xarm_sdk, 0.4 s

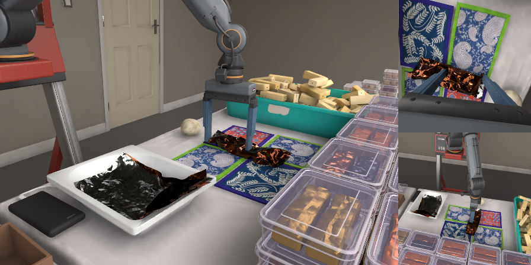R 654 250 36, 3 0 -100, -100 -5 -3, 114. Camera 1018 -476 352, -50 79 -34, 84 55 4
arm.set_servo_cartesian([654.2, 249.8, 36.4, -178.2, -0.1, -87.4])
arm.set_gripper_position(757)

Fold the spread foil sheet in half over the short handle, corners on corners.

arm.set_servo_cartesian([653.2, 249.8, 32.6, -175.8, -0.2, -87.9])
arm.set_gripper_position(742)
